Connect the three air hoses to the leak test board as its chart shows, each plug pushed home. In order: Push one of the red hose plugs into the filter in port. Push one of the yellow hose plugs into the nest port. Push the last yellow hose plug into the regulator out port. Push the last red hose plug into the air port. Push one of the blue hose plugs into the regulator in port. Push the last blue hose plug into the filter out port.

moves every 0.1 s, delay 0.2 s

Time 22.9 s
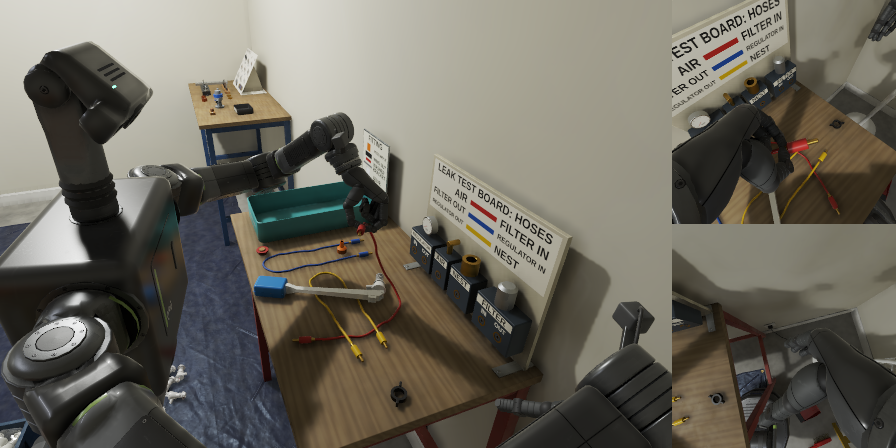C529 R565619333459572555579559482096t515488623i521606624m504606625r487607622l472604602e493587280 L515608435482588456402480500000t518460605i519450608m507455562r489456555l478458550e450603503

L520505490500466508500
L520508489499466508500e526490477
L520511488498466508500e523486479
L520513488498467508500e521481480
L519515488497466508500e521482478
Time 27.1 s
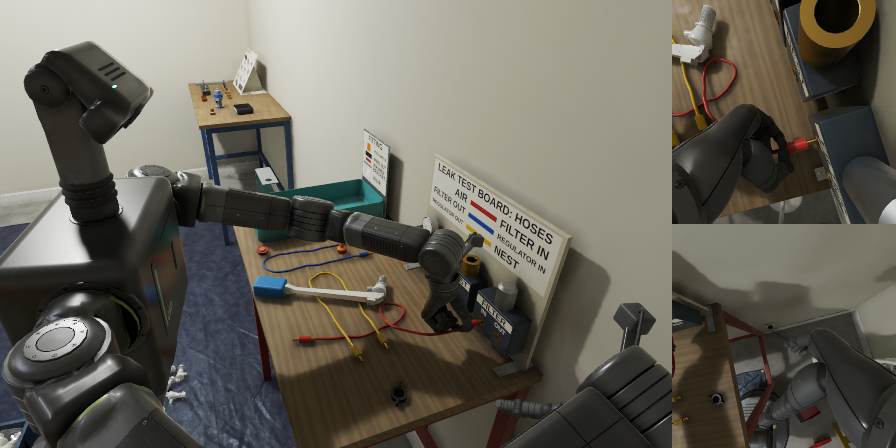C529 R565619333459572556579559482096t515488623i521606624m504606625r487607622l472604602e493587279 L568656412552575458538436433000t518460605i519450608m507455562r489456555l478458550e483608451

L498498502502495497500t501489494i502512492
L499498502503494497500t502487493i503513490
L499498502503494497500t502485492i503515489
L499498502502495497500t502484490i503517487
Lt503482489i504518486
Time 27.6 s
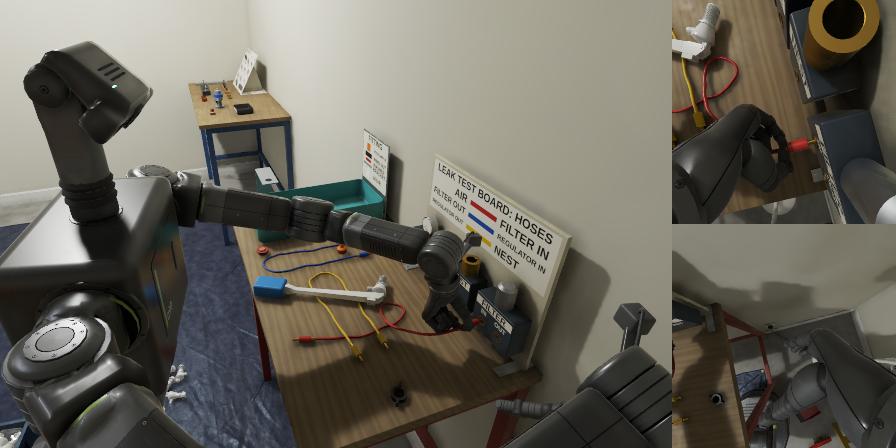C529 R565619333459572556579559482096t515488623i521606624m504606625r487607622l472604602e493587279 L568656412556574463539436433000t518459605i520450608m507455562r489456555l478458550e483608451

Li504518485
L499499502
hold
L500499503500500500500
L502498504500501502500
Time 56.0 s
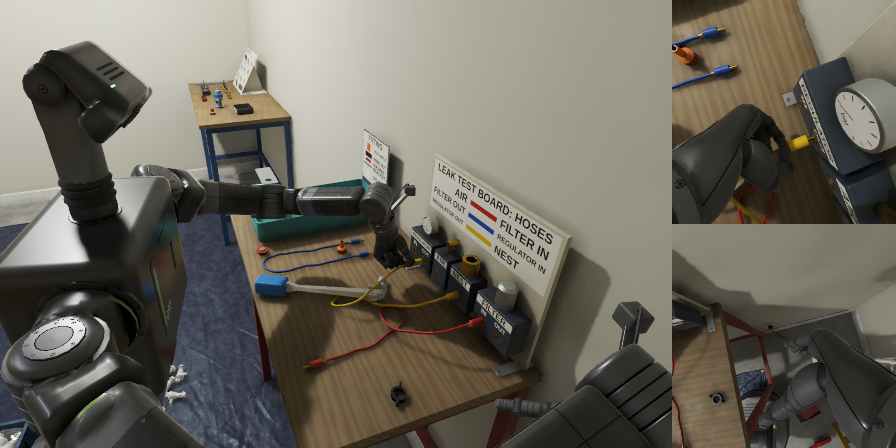C529 R565619333459572556579559482096t515488623i521606624m504606625r487607622l472604602e493587280 L548655468558570458526435428000t518460606i520451607m507455563r490457556l478458551e453620494

L508499504i504517487
L508499504
hold
hold
L504499503
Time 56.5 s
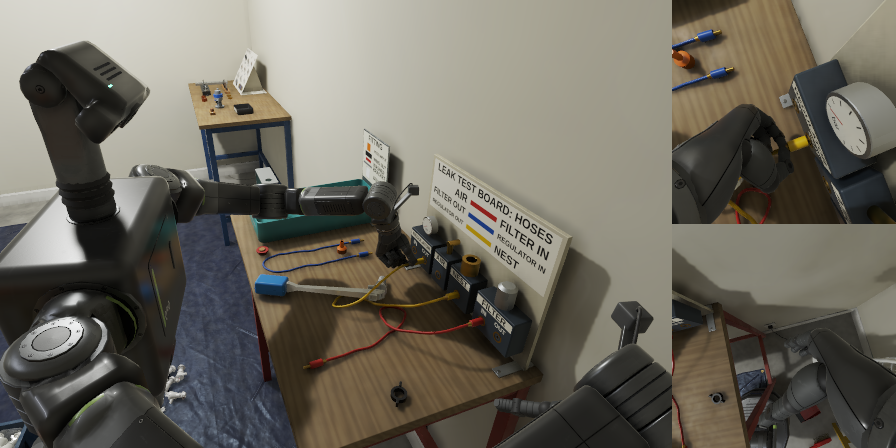C529 R565619333459572556579559482096t515488623i521606624m504606625r487607622l472604602e493587280 L549655469557570458526436428000t518460606i520451607m507455563r490457556l478458551e454619493

hold
L502499502t503482488i504516488
L499499500t501491494i501506494m499501503r500502502l500500502
L497500499t500503499i499493499m499501507r500501504l501502506
L497500499499500501500t500509502i498486501m499499508r500501506l501503507
L496498500t499511503i497485502m500499507r500501505l501502506
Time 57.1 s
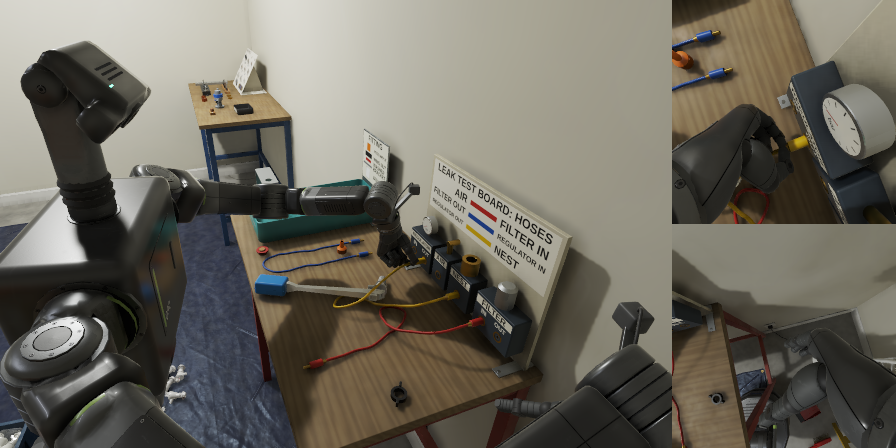C529 R565619333459572556579559482096t515488623i521606624m504606625r487607622l472604602e493587280 L550655469557570458526436428000t518460606i520451606m507455563r490457556l478458551e454619493

L494495501t499509501i497488502m500500502l500501504
L491491503t500504500i499496501m500500502r500500502l500500502
L488487505t500500499i500501500r500500502e497493507
L486484505m500500502e495492509
L485483502r500500502e495492508
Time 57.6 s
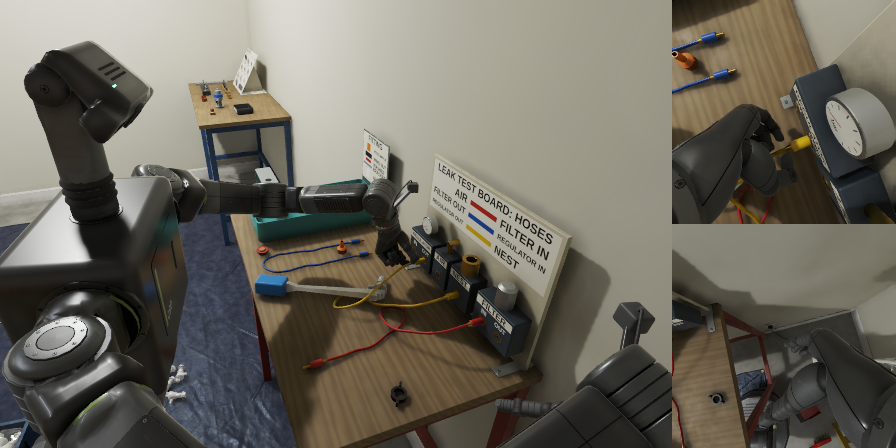C529 R565619333459572556579559482096t515488623i521606624m504606625r487607622l472604602e493587280 L548653470557570458527435429012t517471607i517434608m506456572r490459563l479461559e453619495

L482481497501504500500t500499500r500501502
L476477488504514500500m500501501
L472475482506525501500
L475479478507532500500
L480485479508535500500
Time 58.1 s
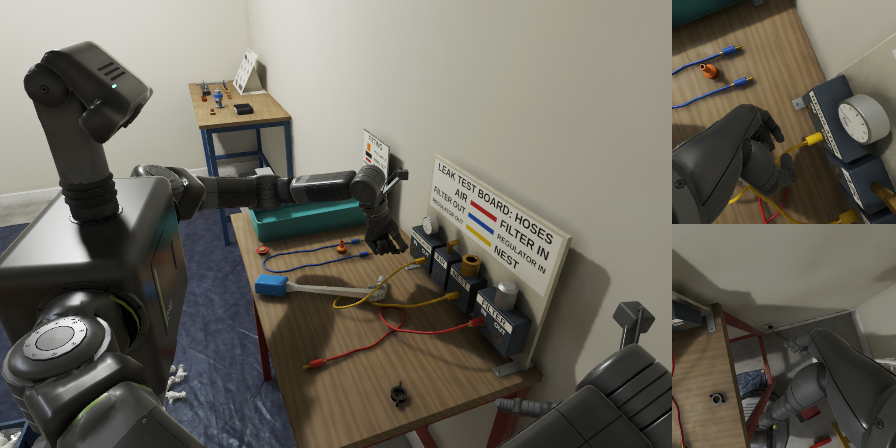C529 R565619333459572556579559482096t515488623i521606624m504606625r487607622l472604602e493587280 L540644469554571455522437426009t518470607i518436608m506456573r490460566l479461559e448615500

L483490479508535499500
L485491478508535498500
L485493477507536496500
L484495477507535495500e498494503
L484497477506535495500
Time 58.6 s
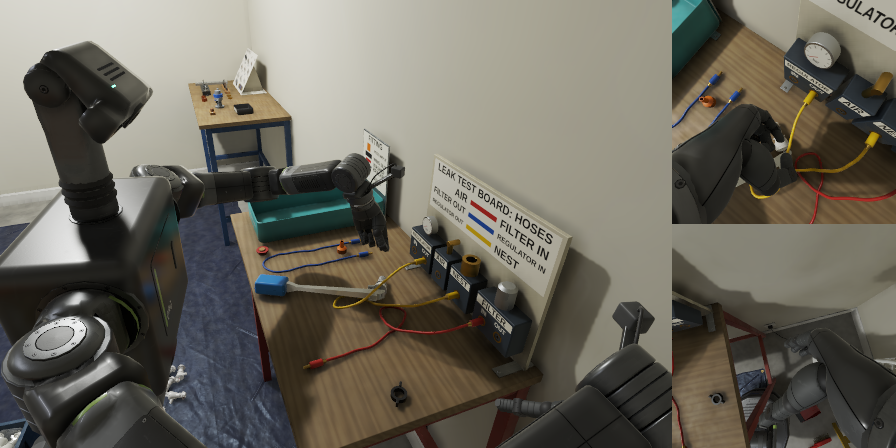C529 R565619333459572555579559482096t515488623i521606624m504606625r487607622l472604602e493587280 L529637458525578443475448418008t518469607i518436608m506457574r490460566l479461559e445611504

L484497475506535494500
L484499474505535493500
L483501472504535493500
L484502473503535493500
L484503472502535492500
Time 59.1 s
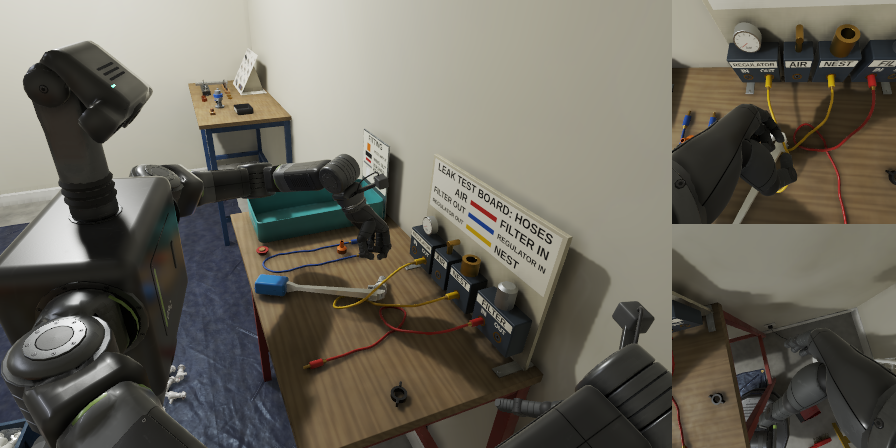C529 R565619333459572555579559482096t515488623i521606624m504606625r487607622l472604602e493587280 L521635447498583445428460443008t518469607i518436608m506457574r490460566l479461559e443610506

L484505472501535491500
L483507472500535491500
L483508473500536492500
L484509473499535492500
L485510474497535492500
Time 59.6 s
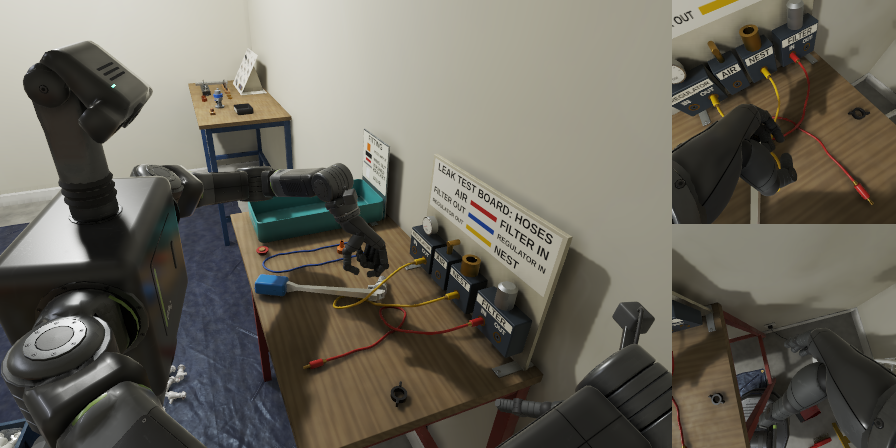C529 R565619333459572556579559482096t515488623i521606624m504606625r487607622l472604602e493587280 L513637433479587455404473493008t518469607i518436608m506457574r490460566l479461559e442612505

L485512474496535492500
L486513476495535493500
L486515475495535494500e513512486
L485518475494535494500
L484522473494533494500
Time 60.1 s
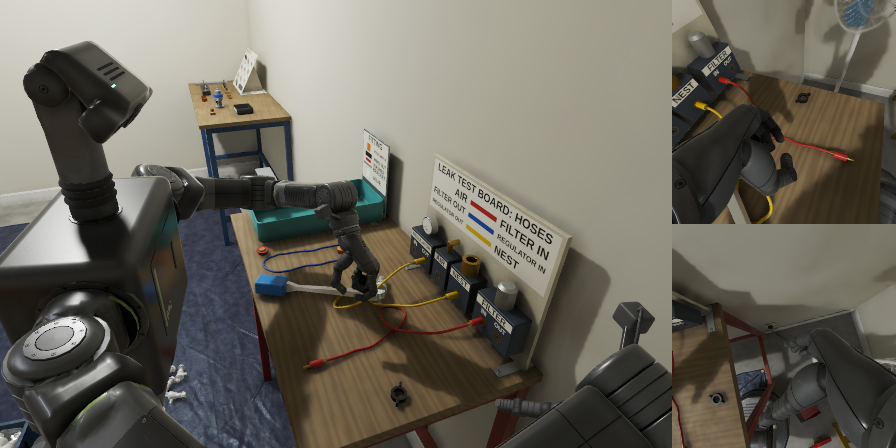C529 R565619333459572555579559482096t515488623i521606624m504606625r487607622l472604602e493587280 L505642421467589468414487550008t518469607i518436608m506457574r490460566l479461559e444618501

L482531470494530496500
L483536471495524497500
L488532480
L494523491499504499500
L497511498
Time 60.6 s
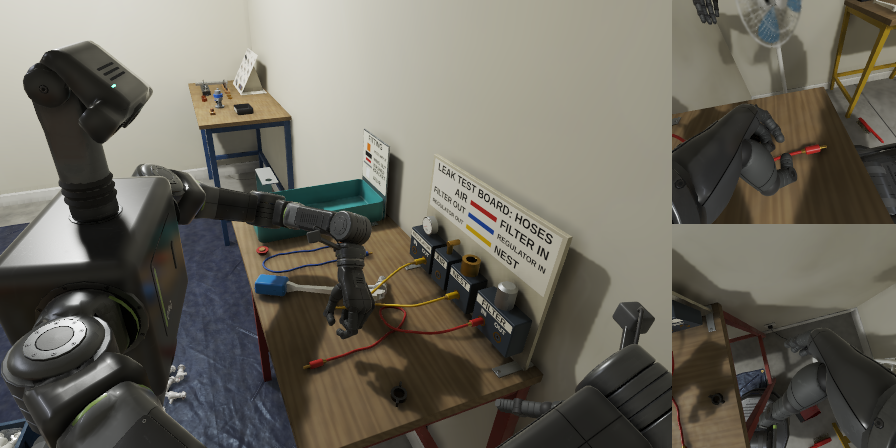C529 R565619333459572555579559482096t515488623i521606624m504606625r487607622l472604602e493587280 L498654408460589478451499587008t518469607i518436608m506457574r490460566l479461559e450627492

L498504500
hold
hold
L497505497500503500500
L494511494500505500500
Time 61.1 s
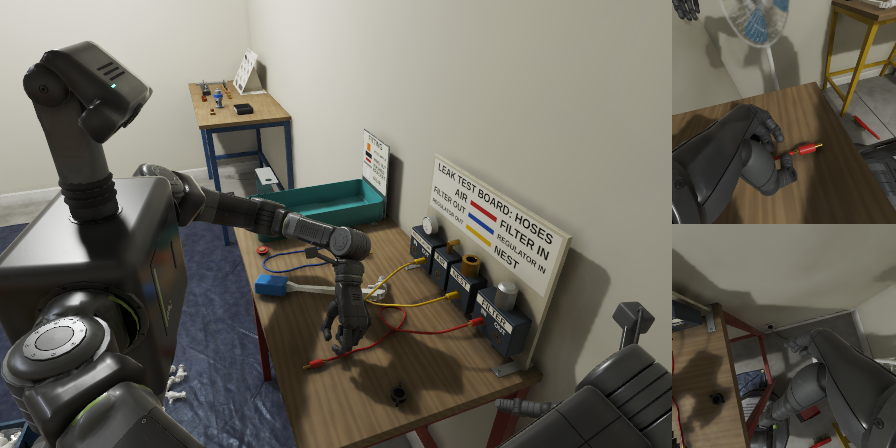C529 R565619333459572556579559482096t515488623i521606624m504606625r487607622l472604602e493587280 L496660406460589479454500589008t518469607i518436608m506457574r490460566l479461559e449629490

L491519492500507500500
L491523492500506500500
L494522494500504500500
L497518497
L498512500
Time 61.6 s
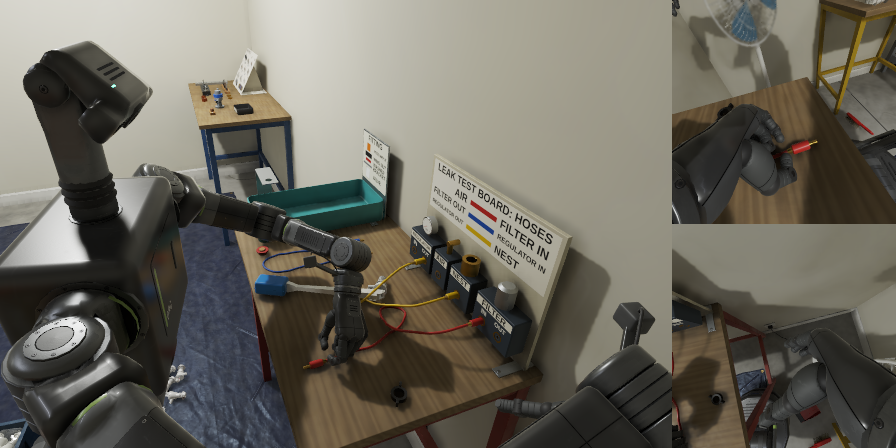C529 R565619333459572556579559482096t515488623i521606624m504606625r487607622l472604602e493587280 L494666404458589482461500592008t518469607i518436608m506457574r490460566l479461559e450632488

hold
hold
Lt499498500i500503500
Lt500496500i501505500
hold
Li501505500
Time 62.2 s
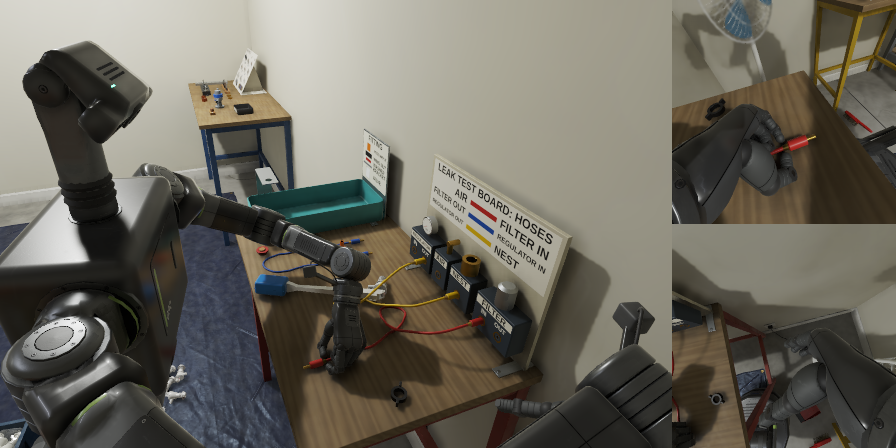C529 R565619333459572556579559482096t515488623i521606624m504606625r487607622l472604602e493587280 L493671403458589483463500593008t518469606i518437608m506457574r490460566l479461559e449634487

Lt499498500i500505500
hold
Lt499498501i500504501
Lt499497500i500504500
Li501505500
